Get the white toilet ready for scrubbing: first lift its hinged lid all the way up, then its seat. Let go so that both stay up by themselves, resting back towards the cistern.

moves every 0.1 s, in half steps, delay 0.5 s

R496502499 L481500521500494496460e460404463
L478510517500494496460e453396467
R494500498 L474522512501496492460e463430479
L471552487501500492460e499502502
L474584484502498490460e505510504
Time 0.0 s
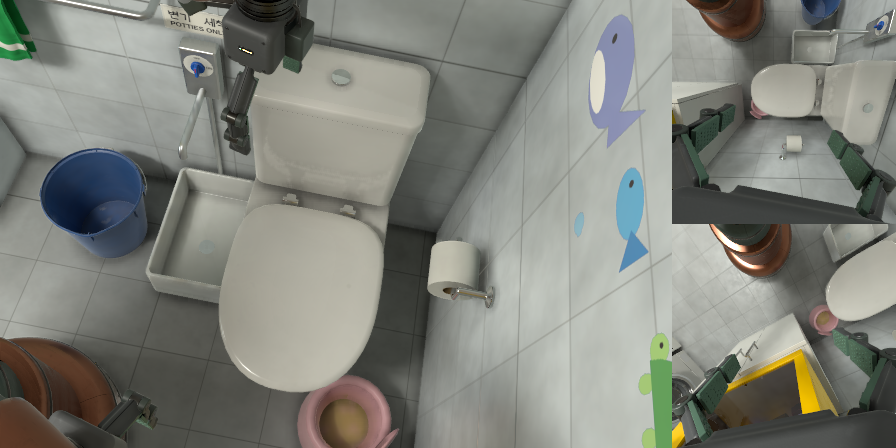C563 R455677254500600500540500591138e406624183 L492659368500600500541500591138e414616414

L473606477504496491460e512512502
L468614466504496489460e522520504
L468620460506498490460e540536507
L473626458506498490464
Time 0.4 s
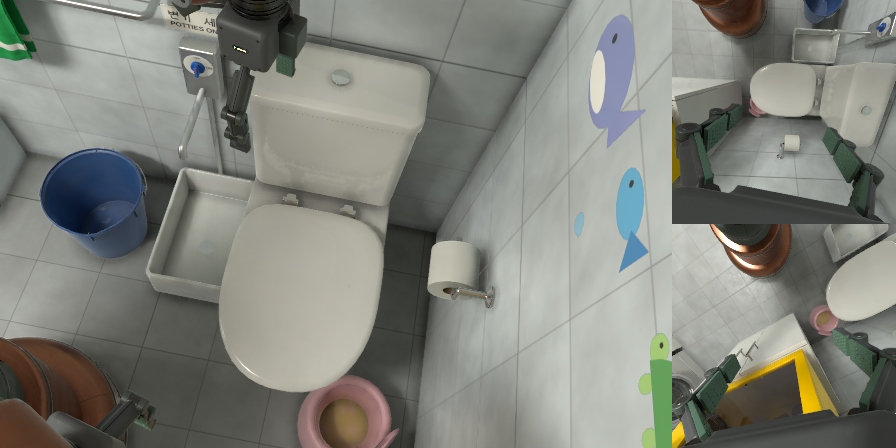C563 R455677254500600500541500591138e406624183 L491661369502600499538500592122e406603411

L475628460506498490500
L475624460506498490500
L475622460508498490500
L480622458508498490500
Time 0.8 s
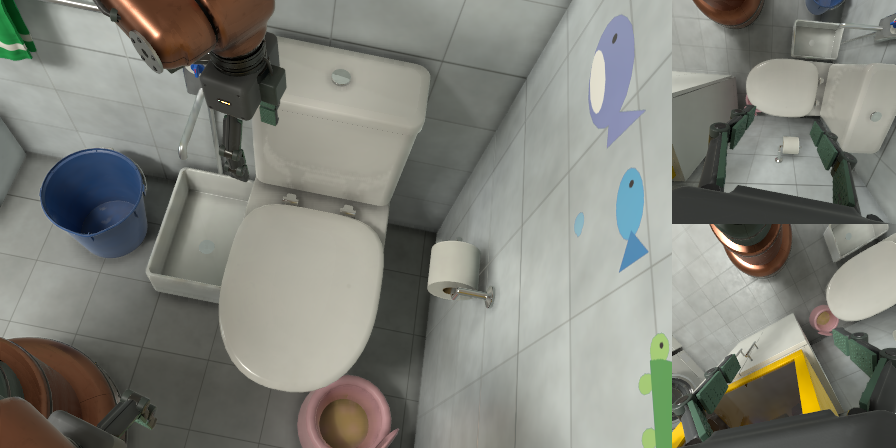C563 R455677254500600500541500591138e406624183 L488677366507600502536496593090e401599410

L483624455508498490500
L486624454509498488500
L485624449511498489500
L487622446514500491500
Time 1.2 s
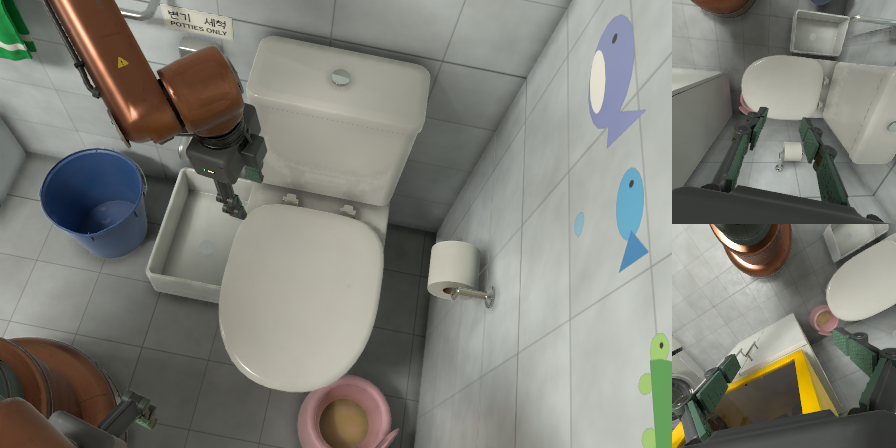C563 R455677254500600500541500591138e406624183 L484699359512599506534490594054e407603410

L487622444514502491500
L489622444516502491500
L491622445516502491500
L492622443518502492500
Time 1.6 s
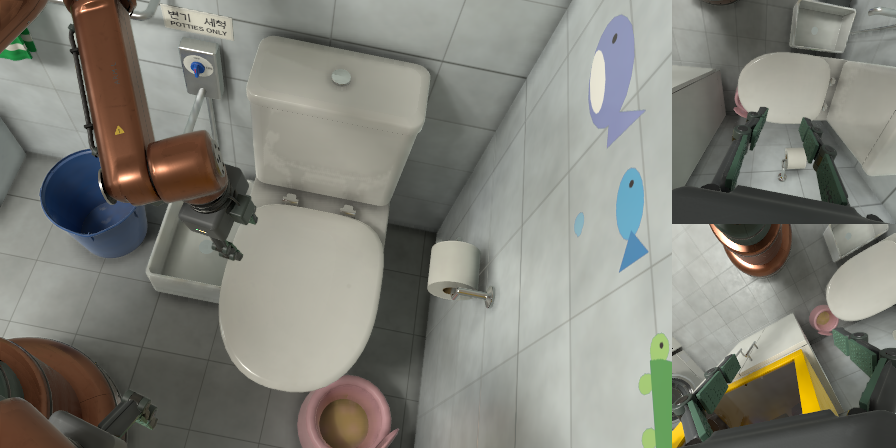C563 R455677254500600500541500591138e406624183 L481721350517598512532483593054e419637418

L494622444519504490500
L494620442519504490500
L495620445521506491500
L498620444523506492500e523592391
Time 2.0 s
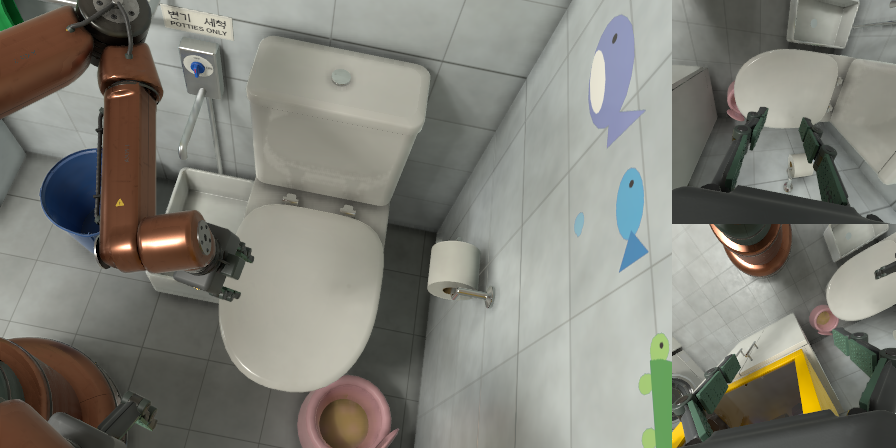C563 R455677254500600500541500591138e406624182 L480743341522595520531473591054e429671412

L499622446523508492500e520582386
L502622445524508492500e516576380
L503622448524508492500e507572374
L504622450527508491500e502568366
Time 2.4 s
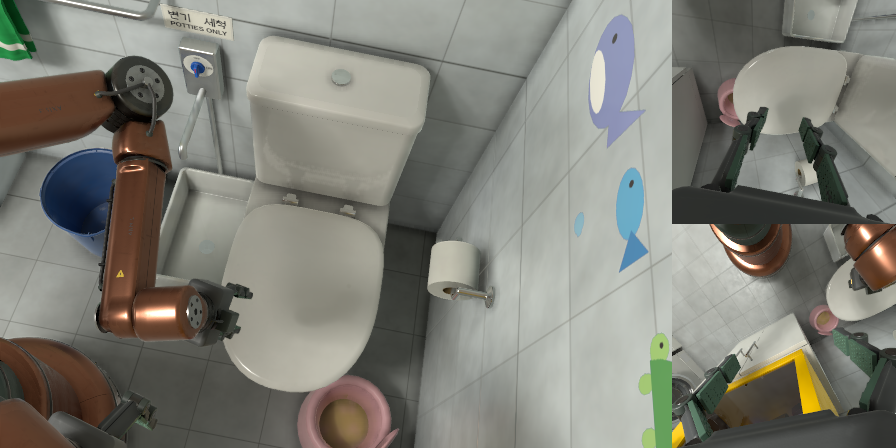C563 R455677254500600500541500591138e406624183 L479767329528591532530460587054e433694397

L505624455530510490500e494564359
L505626459534512489500e485562349
L506620468533514491500e466560348
L506608479533514491500e454554352
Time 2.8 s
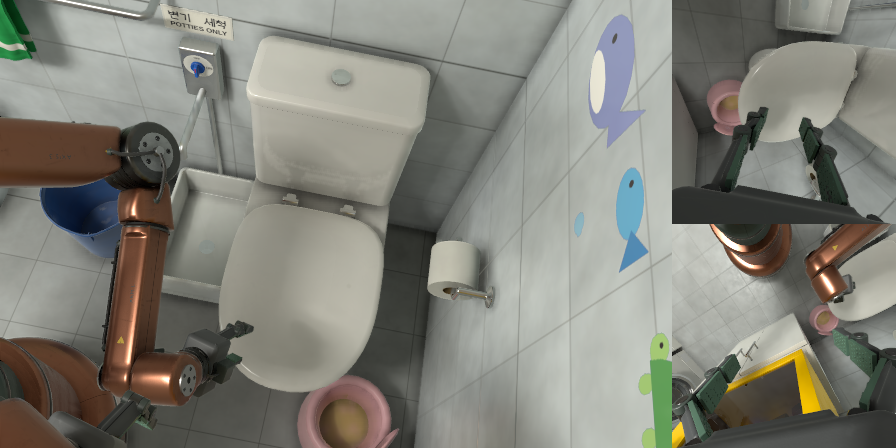C563 R455677254500600500541500591138e406624183 L479788319533583544531446578054e436709379

L504588491526512493500
L502568501517508496500
L503544508507504498500
hold
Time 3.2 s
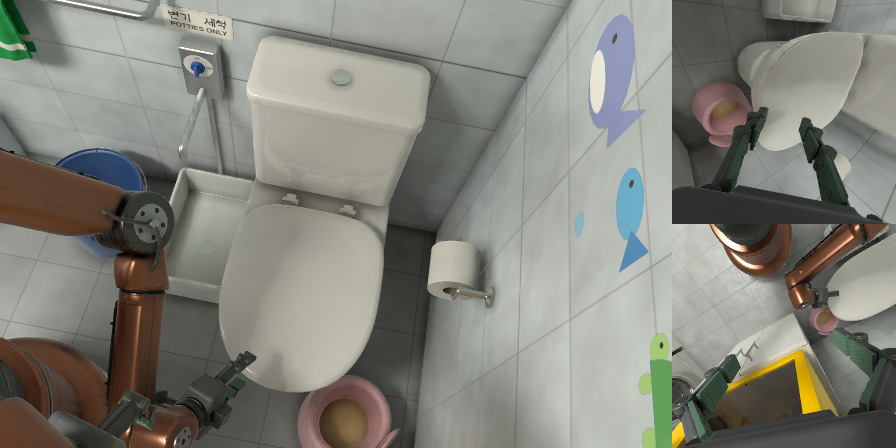C563 R455677254500600500541500591138e406624183 L480810311541571557532430564054e435721355

L498508506
hold
hold
hold
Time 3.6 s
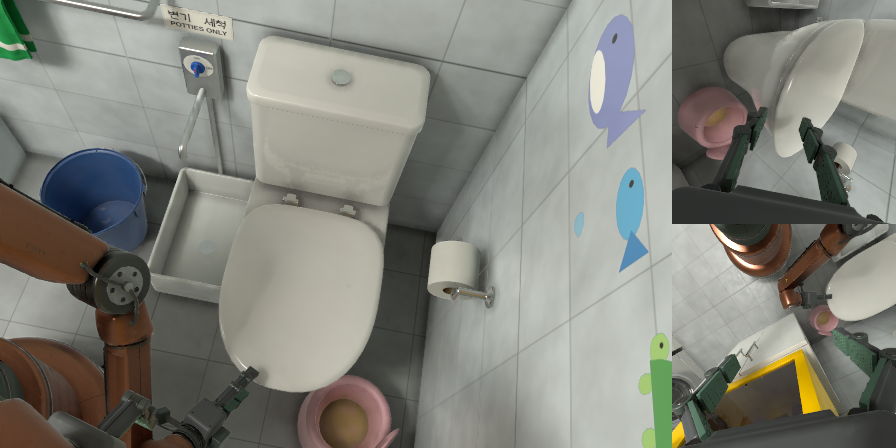C563 R455677254500600500541500591138e406624183 L481825308547559565532420550054e427730334

hold
hold
L495500502
hold
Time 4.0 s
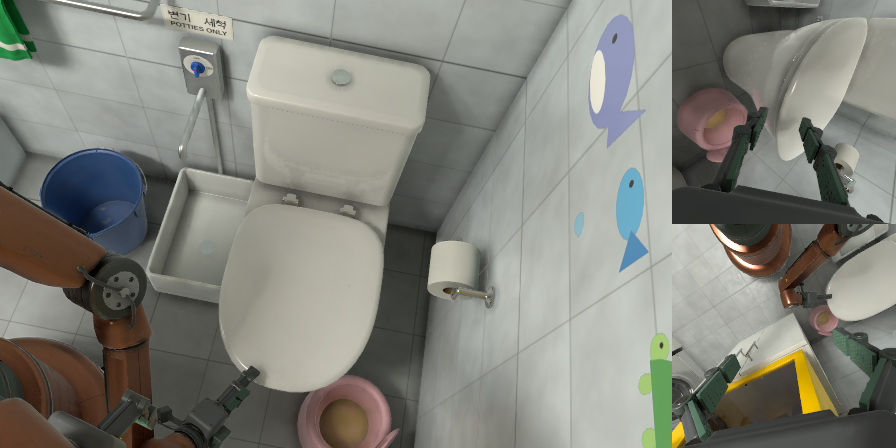C563 R455677254500600500541500591138e406624183 L481827309548560565533420550054e425730332

hold
hold
L493502508501504503500
L488506515502506505500
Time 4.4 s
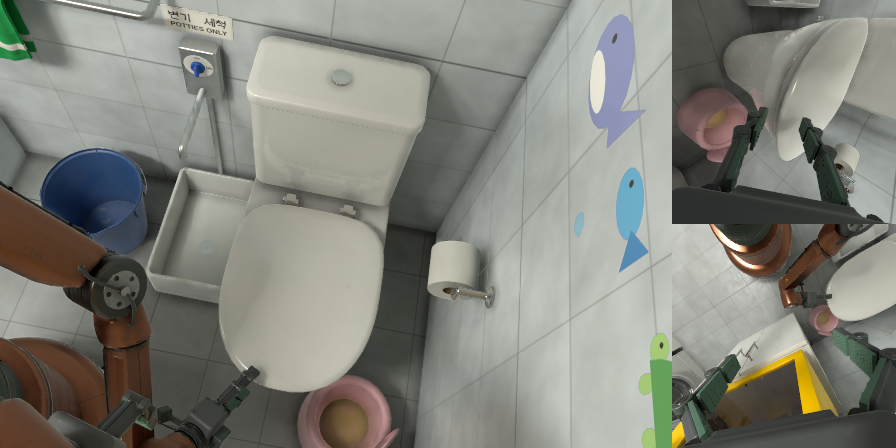C563 R455677254500600500541500591138e406624183 L481827309548560565533420550054e425730332

L491510529502506505500
L501508537
L509506538
L511502532
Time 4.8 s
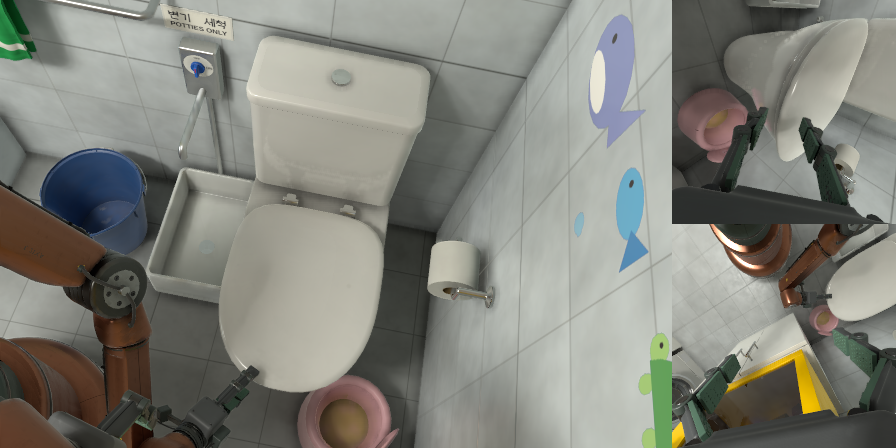C563 R455677254500600500541500591138e406624183 L481827309548560565533420550054e425730333

L512500524
L511496517
L505490510498500499500
L502478505
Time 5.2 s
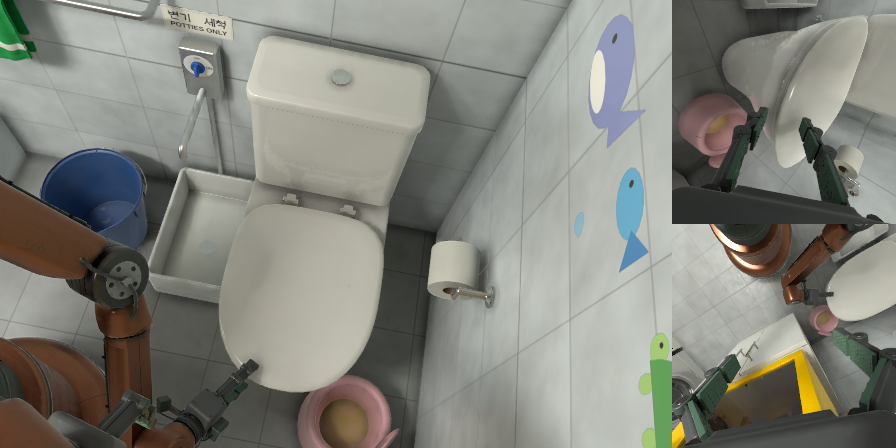C563 R455677254500600500541500591138e406624183 L480828313548560564536420548054e425731337

L499466504497500497500
L499452504500500496500e520484516
L498434506502500490500e523480524
L499418508503498486500
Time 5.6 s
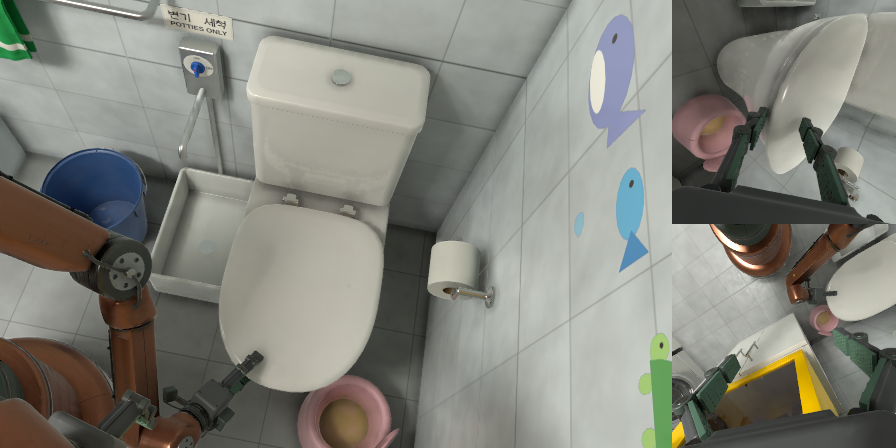C563 R455677254500600500541500591138e406624183 L483829318548560564536420548054e426730340

L499406515505498482500
L500402517505496482500
L501414520504496484500
L502434518505496487500
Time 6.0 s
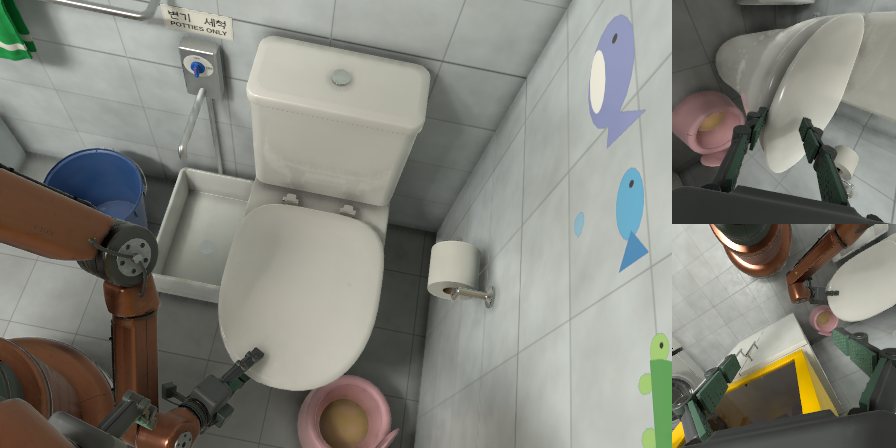C563 R455677254500600500541500591138e406624183 L483824319549561562536421550055e428728345

L501462513
hold
hold
L502498507
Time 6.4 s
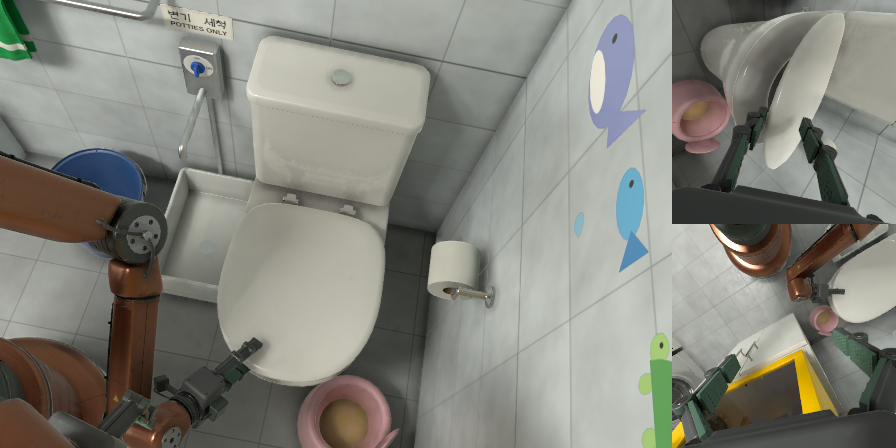C563 R455677254500600500541500591138e406624183 L483807320553556564528418549055e432724353

hold
L502498507501500496474
L500490506501498496500e511494489
L499476508500498494500
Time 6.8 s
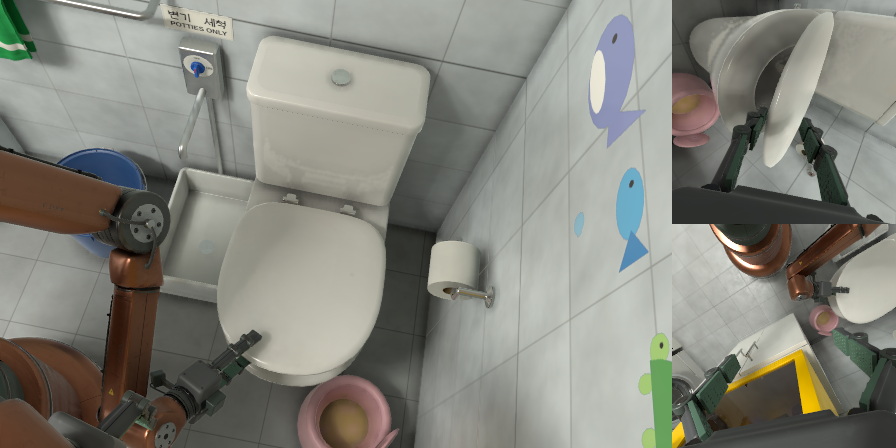C563 R455677254500600500541500591138e406624183 L483801322555553564525416549055e433723357

L500444522497496490500
L507414537494496489500
L513392556488494491500
L515384568483494494500e521432596
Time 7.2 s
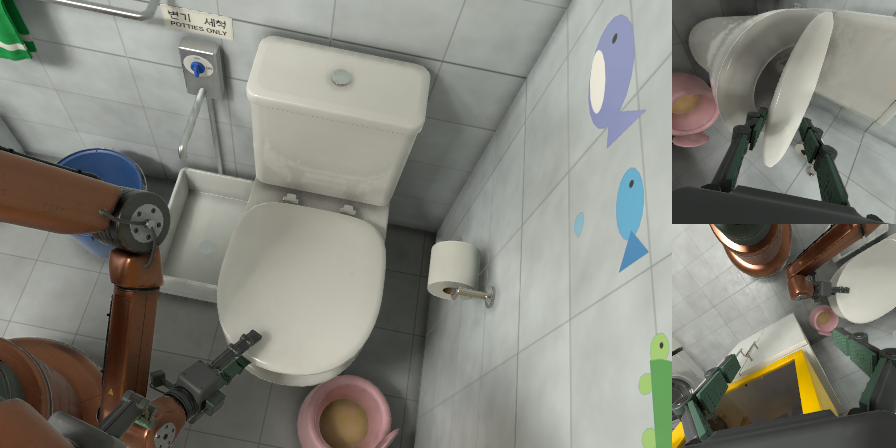C563 R455677254500600500541500591138e406624183 L483800322555553564524416548055e433723357

L517382577480494497500
L518384582478496496500
L516388586477496498500
L517392590479494498500e491398606
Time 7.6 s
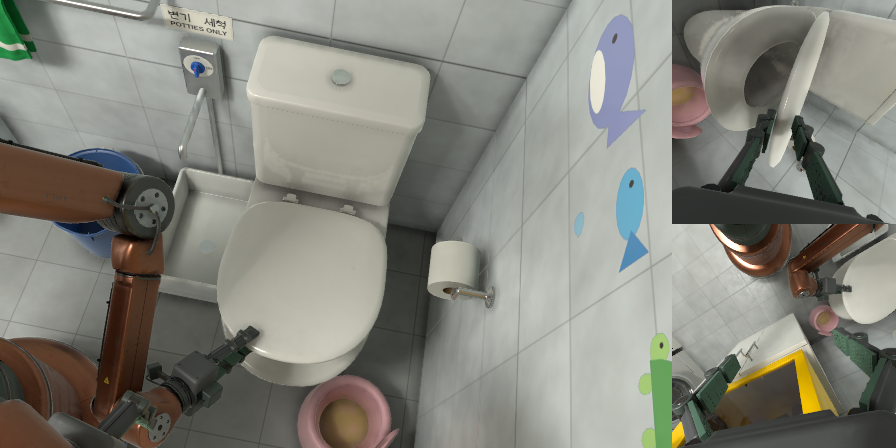C563 R455677254500600500541500591138e406624183 L482793324556553564521417551029e434720363

L517396596479494498500e484386603
L517400601479494498500e477372600
L516406605477494498500e465358598
L516412609477494498500e455342590
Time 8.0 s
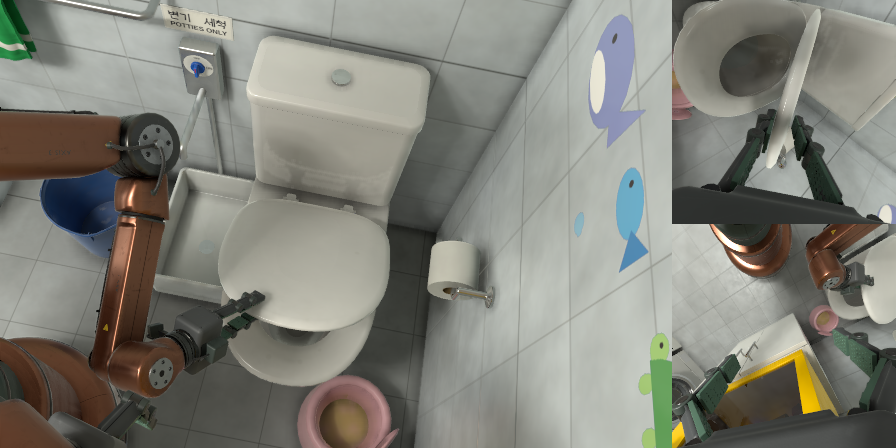C563 R455677254500600500541500591138e406624183 L485770337556561556518425563029e436707382

L516418613477494498500e448322574
Re506508502 L517424618477494500500e443302553
L517428622478494500500e443286525
L518434625478494500500
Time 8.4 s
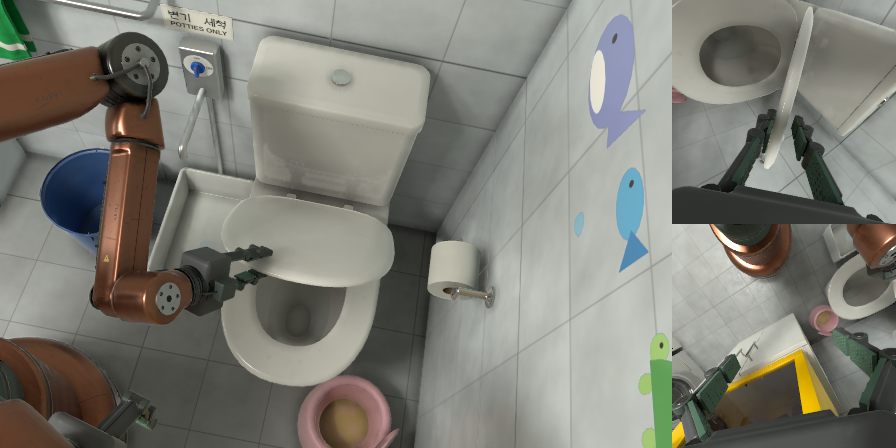C563 R455677254500600500541500591138e406624183 L488752353555568549516434574029e432686403

L519442629478494500500
L520448632476492501500
L521454636476492501500
L520460638476492501500
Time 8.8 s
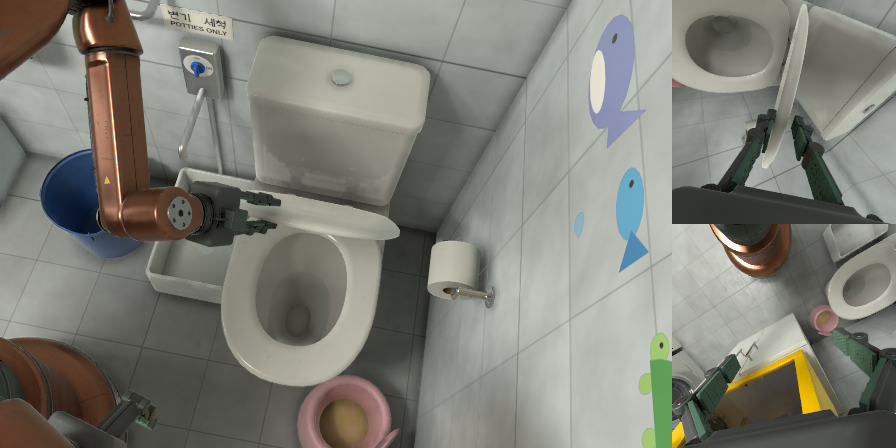C563 R455677254500600500541500591138e406624183 L492737372553575540514446583029e421653419

L518468638478494502500
L514476636478494502500
L513484623477496504500
L510490609477496504500
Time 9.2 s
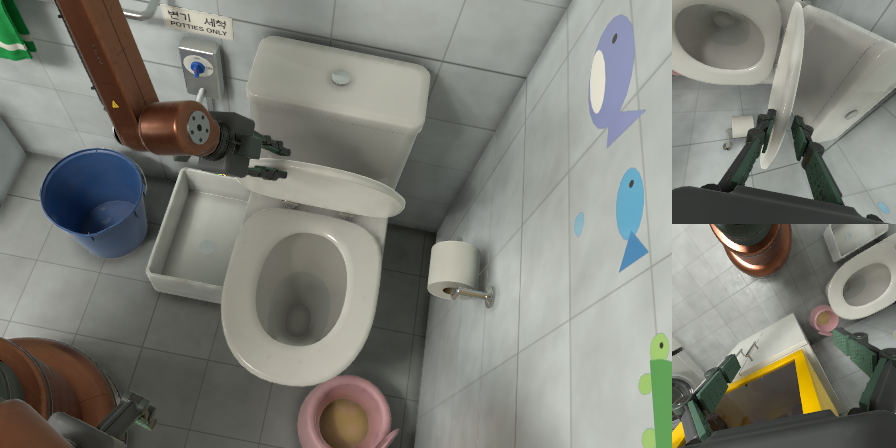C563 R455677254500600500541500591138e406624183 L495729391552580532512457589029e411613414

L508496586481498504500
L505498570485498501500
L503500553489500500500
L502500544489500500500
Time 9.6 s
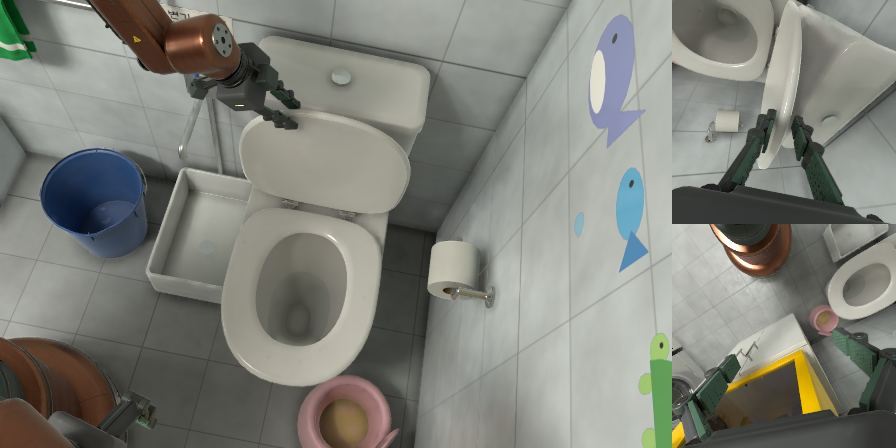C563 R455677254500600500541500591138e406624182 L499723417548585520508473596029e404600409

L500502534491500501500
L499504532493498502500
L497504525496500500500
L498502523496500500500
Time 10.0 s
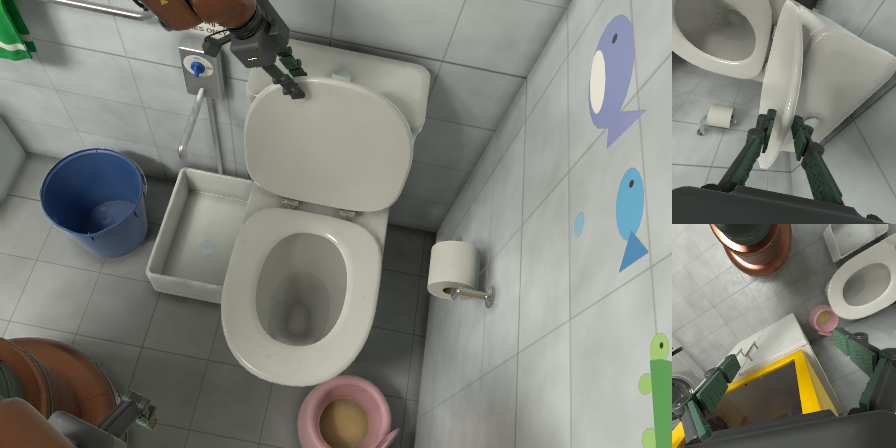C563 R455677254500600500541500591138e406624182 L502722433546588509508486599029e409598405

L497500518496500500500
L495500518496500500500
L494500510
hold
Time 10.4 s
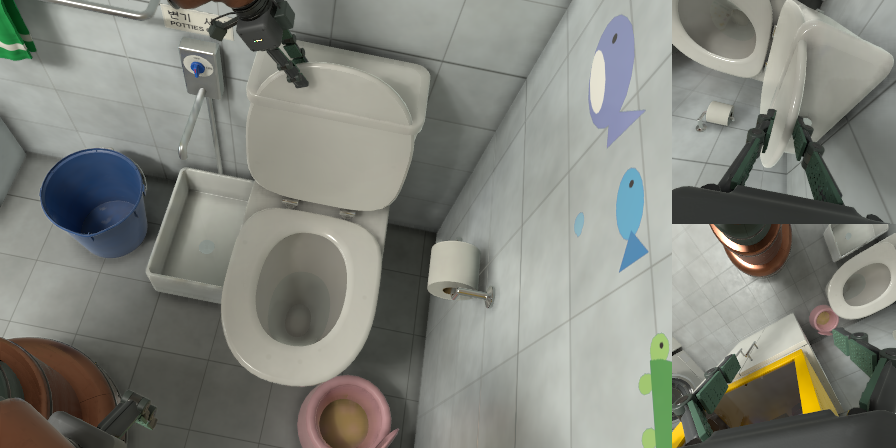C563 R455677254500600500541500591138e406624182 L503722439545589504508491599029e416600402

hold
L493500506503498499500
hold
hold
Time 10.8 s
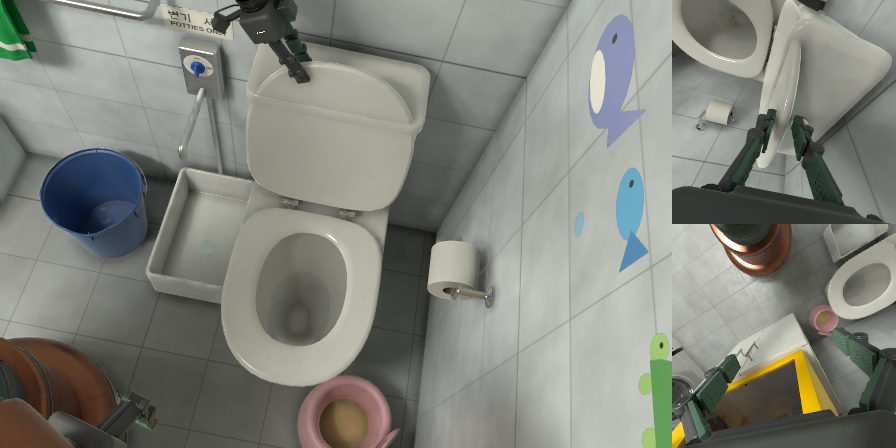C563 R455677254500600500541500591138e406624182 L504723442545589501508494599029e418603402

L487482512503498499524
L479464511
L464438499504500500500
L454426469509502499500
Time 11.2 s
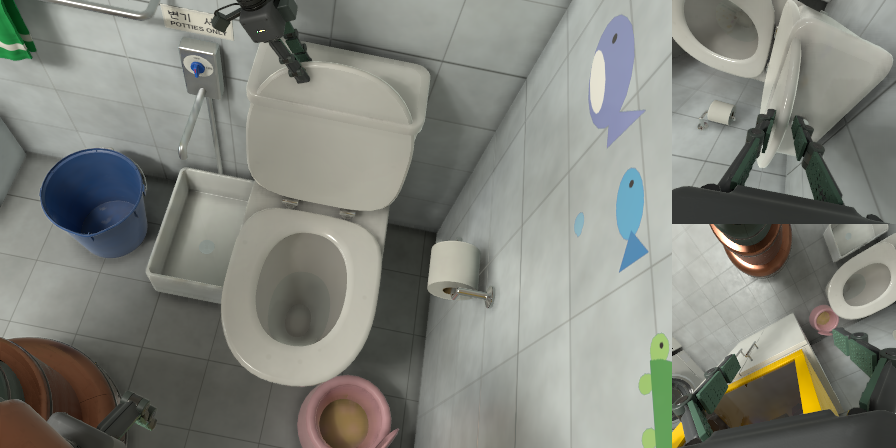C563 R455677254500600500541500591138e406624182 L504723442545589500509496600029e418603403

L455442427513504501500
R498502495 L462470393516504502500
L467506374518504503500
L468530370520506503500
